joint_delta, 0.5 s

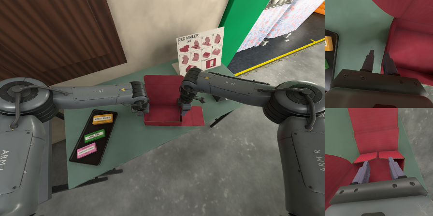R joints 96 20 -114 81 -69 8 59, 551 -127 107, 2 0 -100, -100 -4 -2, 54. L joints 99 19 -119 94 -67 -8 -17, 538 135 97, 24 13 -96, 0 -99 -13, 29. Torso joints 421. Base. Head 0 62. Camera 225 1 735, 47 0 -88, 0 -100 0

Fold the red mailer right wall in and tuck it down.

R540634461659584409325460 L475525509510576459476505 T501 B500500500
